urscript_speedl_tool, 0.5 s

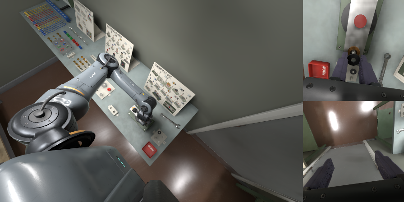R 495 320 -273, 0 100 0, -71 0 71, 94. L -41 783 137, 0 100 0, 71 0 70, 28. Base. Head 45 69. Camera 931, 0 93 36, 100 0 0

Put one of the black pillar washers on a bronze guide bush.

speedl(in_tool([0.000, 0.000, 0.000, 0.00, 0.00, 0.00]), a=5) # right
rq_move(0) # right
speedl(in_tool([0.000, -0.001, 0.042, 0.00, 0.00, 0.00]), a=5) # left
rq_move(188) # left
set_base([0.000, 0.000, 0.000])
set_head([0.00, 0.00])
